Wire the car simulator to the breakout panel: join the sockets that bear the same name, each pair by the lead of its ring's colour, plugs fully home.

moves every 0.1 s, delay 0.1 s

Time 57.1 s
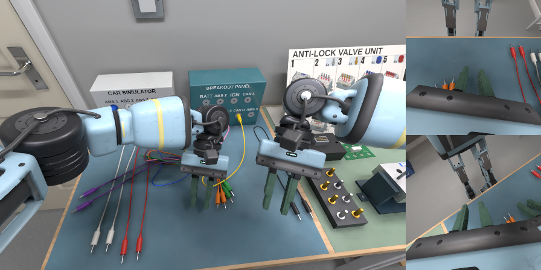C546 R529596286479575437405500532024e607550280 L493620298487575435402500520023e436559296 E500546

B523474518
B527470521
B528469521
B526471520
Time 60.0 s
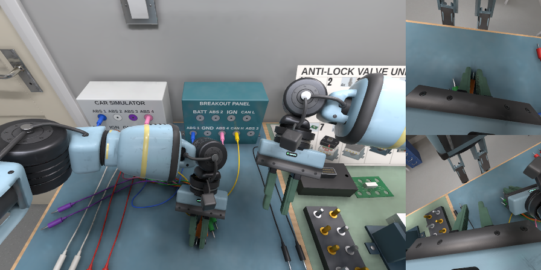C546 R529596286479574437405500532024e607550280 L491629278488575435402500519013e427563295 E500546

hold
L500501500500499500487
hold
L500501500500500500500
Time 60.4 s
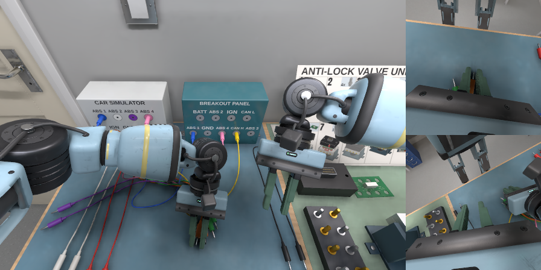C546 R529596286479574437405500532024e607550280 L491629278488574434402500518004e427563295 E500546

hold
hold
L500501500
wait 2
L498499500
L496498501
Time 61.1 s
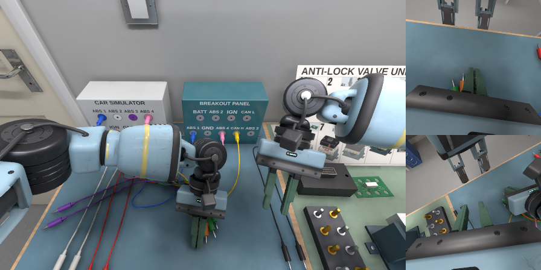C546 R529596286479574437405500532024e607550280 L491629278488574434402500518003e427563295 E500546

L493498502
L492499501
L493501501
L495502501500500500512
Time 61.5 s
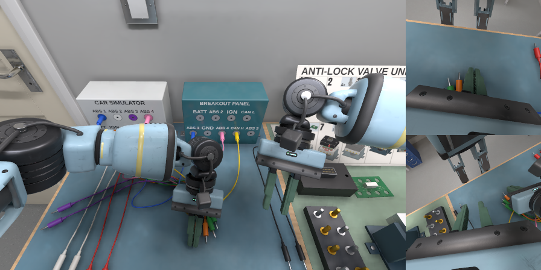C546 R529596285479574437405500532024e607550280 L488628278488574434402500518003e424563295 E500546

hold
hold
L500500500
L500499500
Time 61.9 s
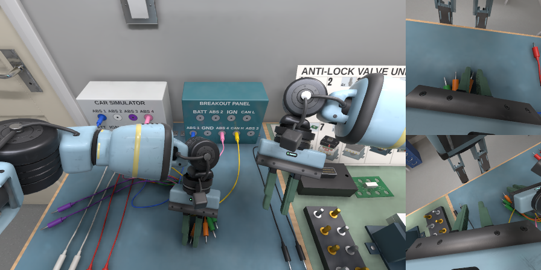C546 R529596285479574437405500532024e607550280 L487629278488575434402500518015e423563295 E500546

L500495500
L500491501
L501486505
L502482510500500500509
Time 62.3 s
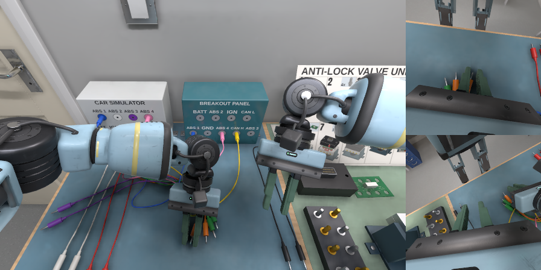C546 R529596285479574437405500532024e607550280 L487627278488574434402500518015e423562295 E500546

L503484517
L504488523
L505493527
L505498526
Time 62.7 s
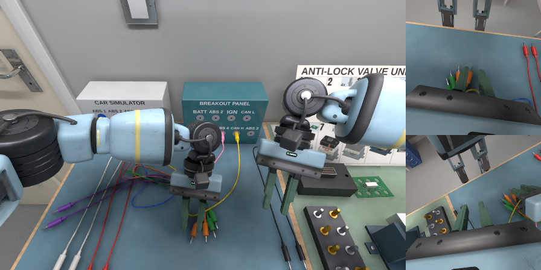C546 R529596286479574437405500532024e607550280 L488620285488574434402500518024e425559296 E500546

L504500519
L502500513
hold
L500501502
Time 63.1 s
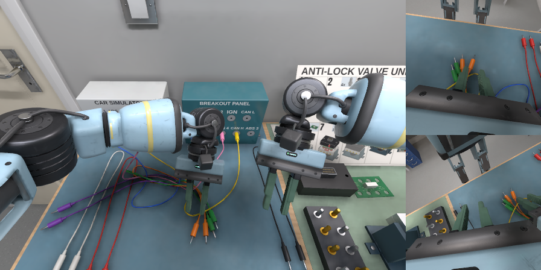C546 R529596285479574437405500532024e607550280 L490619294488574434402500518024e431559296 E500546

hold
hold
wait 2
L499502496500502500500e500497500
L498505491500504500500
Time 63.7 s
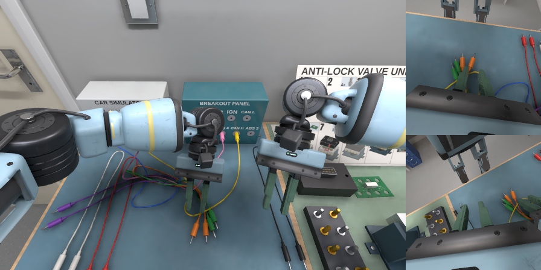C546 R529596285479574437405500532024e607550280 L490620295488575434402500519024e431558296 E500546

L498510486500506500500
L497515483500508500500
L497517485500507500500
L498516489500505500500
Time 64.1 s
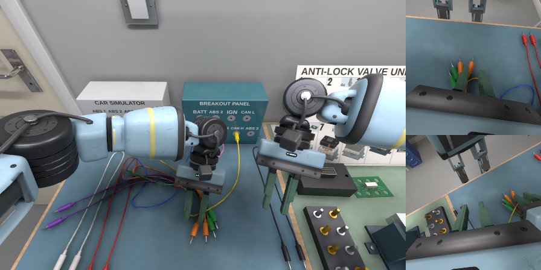C546 R529596286479574437405500532024e607550280 L489624289482575436404500527024e431560296 E500546

L499512494500503500500
L499507498
hold
L500502500
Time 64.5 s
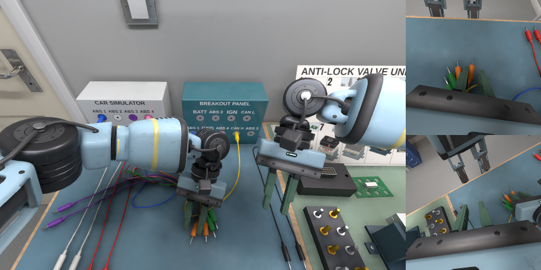C546 R529596286479574437405500532024e607550280 L488629286479574437405500532024e432563295 E500546

L500502500500500500477
hold
hold
hold
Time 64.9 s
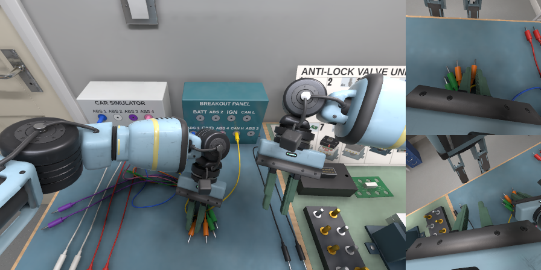C546 R529596286479574437405500532024e607550280 L488629286479574437405500532012e432563295 E500546

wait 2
L499496500
R498500501500499500500 L496488501
R489500503500497500500 L483476505
R478502506500495500500 L467468510
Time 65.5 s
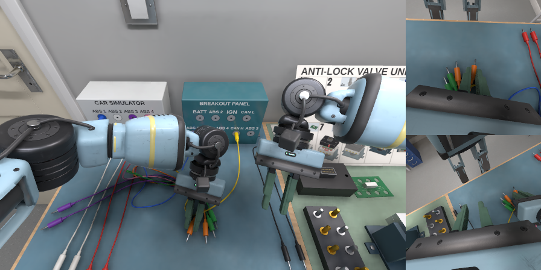C546 R528596286479574436405500531024e607550280 L487625287479575437405500532011e430562295 E500546

R466507510500492500500 L449464516e456473499
R458513513500489500500 L438463520e449471494
R454521513500488500500 L434468521e452468490
R454526513500488500500 L438474519e459471488
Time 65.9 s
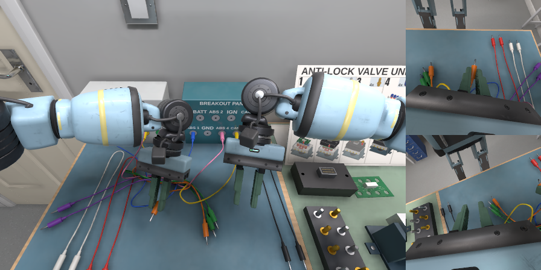C546 R513600290488574434402500517024e591552289 L464610294480575437405501531011e412551294 E500546

R459531512501490500500 L452484514e470481489
R467533509501492500500 L468494509e483489493
R480529506501495500500 L485498505e494493497
R492524503500497500500 L496499502
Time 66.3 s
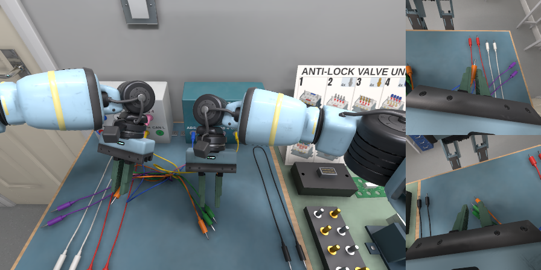C546 R497613295498574433400500503024e568559294 L446604300479574436405500531011e399542290 E500546

R498516501
R500510500
R500504501
hold
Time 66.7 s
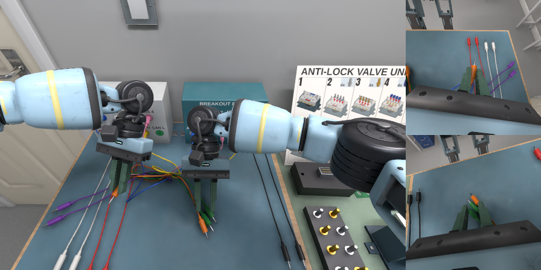C546 R495619295499574433400500502024e562563294 L446605300479574437405500532011e398541290 E500546

hold
hold
hold
hold
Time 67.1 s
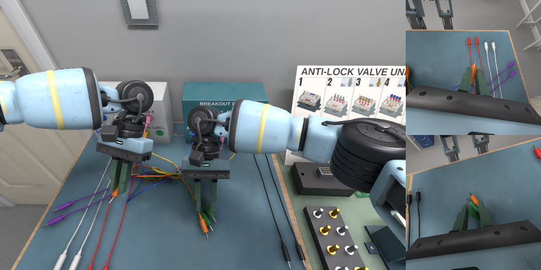C546 R495619295499574433400500502024e562563294 L446605300479574437405500532011e398541290 E500546

R501500496500498500490 L495500500
R501500492500494500500 L490500500
R501500487500490500500 L483500500
R502500482500486500500 L478500500
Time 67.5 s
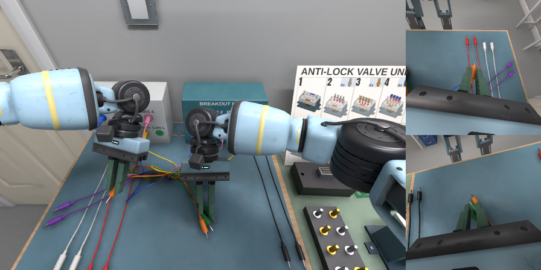C546 R496619293502574433400499496014e562563294 L443605300479574437405500532011e397542289 E500546

R503503480500484499500 L476500500
R503505480500483499500 L476500500
R502510481500485500500 L481500500
R502514484500487500500 L487500500
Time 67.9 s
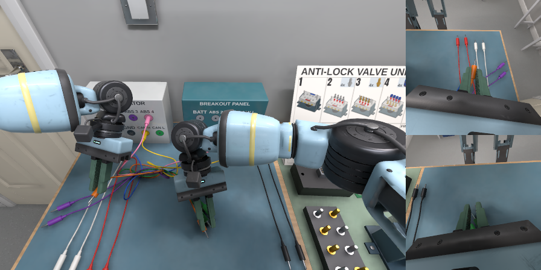C546 R497621285519574436404500472014e559563294 L433605300479574437405500531011e390542286 E500546

R501516490500492500500 L494500500
R501515496500497500500
R500512499500499500500
R500507500e498500500
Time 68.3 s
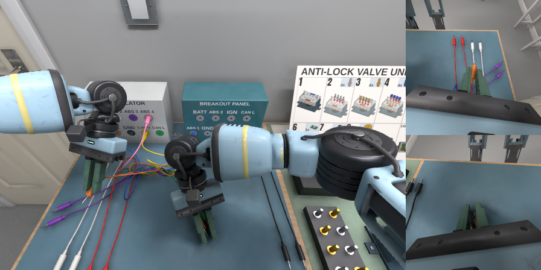C546 R497627281525574438407500463014e556567293 L431605300479574437405500532011e388542285 E500546

R500503500 Le500497500
hold
hold
R500500500500500500487
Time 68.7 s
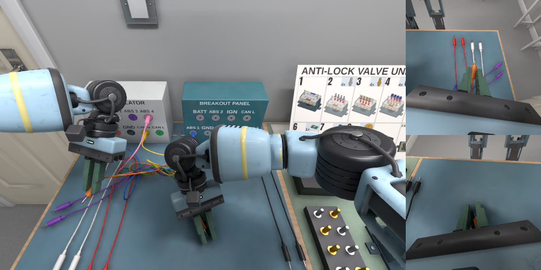C546 R497628281525574438407500463014e556567293 L431604300479574437405500532011e388540285 E500546

hold
hold
hold
hold
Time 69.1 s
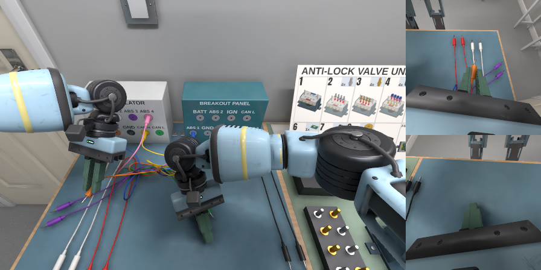C546 R497628281525574438407500463000e556567293 L431604300479574437405500532011e388540285 E500546

hold
hold
R498499499 L497500500
R496498497 L493500500
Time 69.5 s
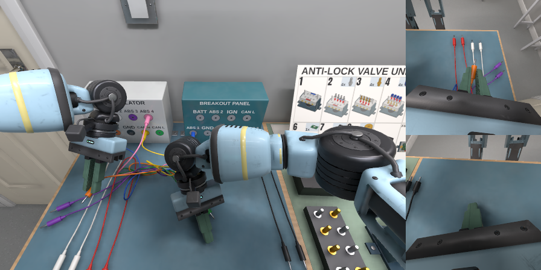C546 R497628280525574438407500463000e556567293 L431604300479574437405500532011e388540285 E500546

R493497494 L488500500
R491498492 L485500500
R490500491 L483500500
R490501491 L484500499
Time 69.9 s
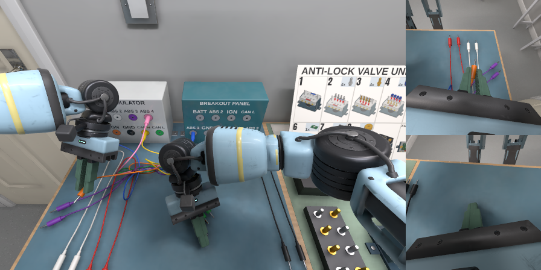C546 R494627278525574438407500463000e554567293 L426604300479574437405500532011e386541283 E500546

R492502493 L487500499
R495502496500500500514 L491500500
R498501498 L495500500
hold
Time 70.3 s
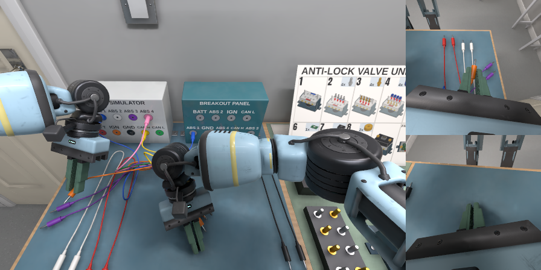C546 R491628275525574438407500463014e551568293 L421604300479574437405500532011e382541281 E500546

R500500500
hold
R500496500
R499491501
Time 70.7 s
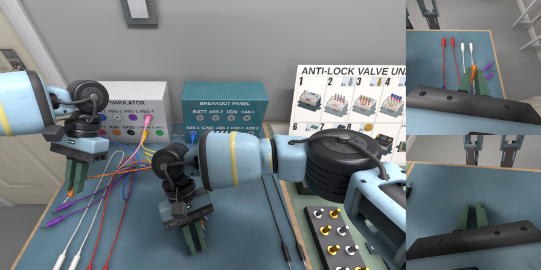C546 R491628275525574438407500462014e551568293 L421604300479574437405500532011e382541281 E500546

R498485505
R496482509500500500509
R493484516
R491488522e485488501
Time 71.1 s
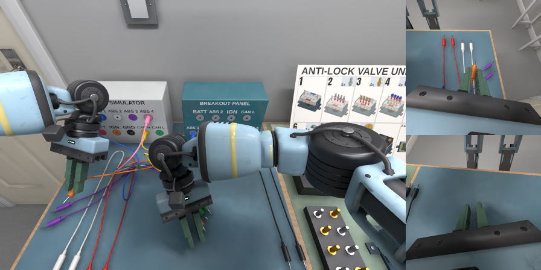C546 R490621278525574438407500463022e551565294 L421604300479574437405500532011e382541281 E500546

R489493525e481486500
R490498524e479487499
R492500519e484493497
R495500513e490497497
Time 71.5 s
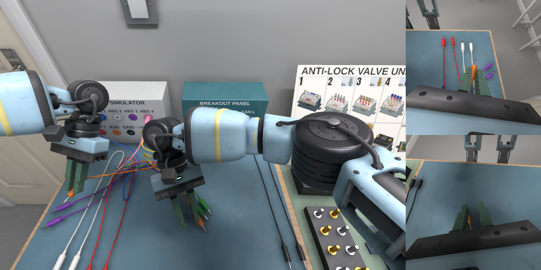C546 R486619288525574438407500463023e543560294 L421604300479574437405500532011e382541281 E500546

R498500506
hold
hold
hold
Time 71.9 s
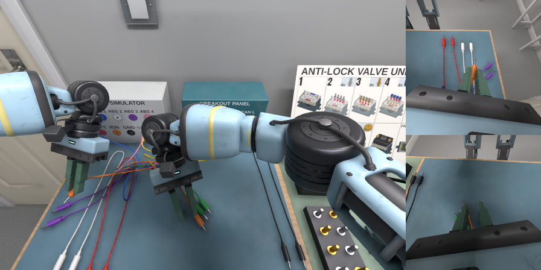C546 R485619291525574438407500462023e540559293 L421605300479574436405500532011e382541281 E500546

R501500505500498500500
R502500510500495500500
R503500515500493500500
R504500518500491500500
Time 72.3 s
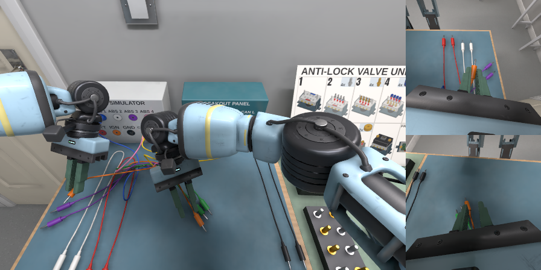C546 R486619294528574439409500458023e538559293 L421605300479574437405500532011e382541281 E500546

R504500517500492500500
R504500513500494500500
R502500507501496500500
hold
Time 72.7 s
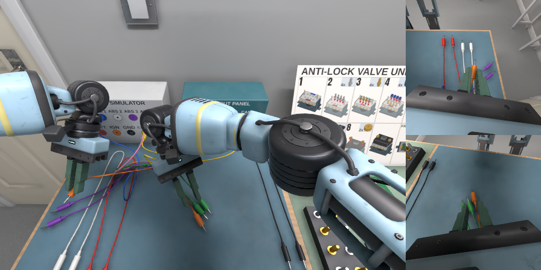C546 R487619300534574442414500449023e532559291 L421605300479574437405500532011e382541281 E500546

hold
hold
L500497500
L500493499500498500500
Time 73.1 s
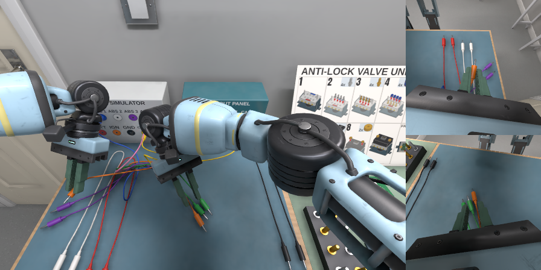C546 R487619300534575443415500448023e532558291 L421604300479574437405500532011e382541281 E500546

L499488496500492500500
L499483492500484500500e486491488
L499478491500473500500e479489481
L500475491500465500500e473491474
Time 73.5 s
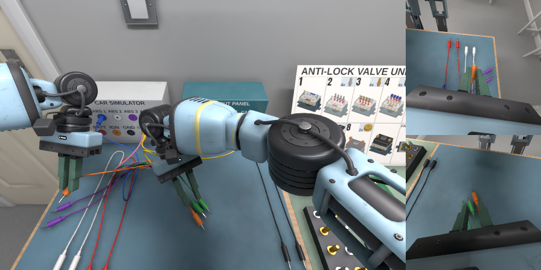C546 R487619300534575443415500448023e532558291 L421598298490575434401500515011e379539278 E500546

L499474494499462500500e472494471
L499474498499460500500e472494468
R500500500 L499474504500460500500e475494469
L499475510500460500500e478497469
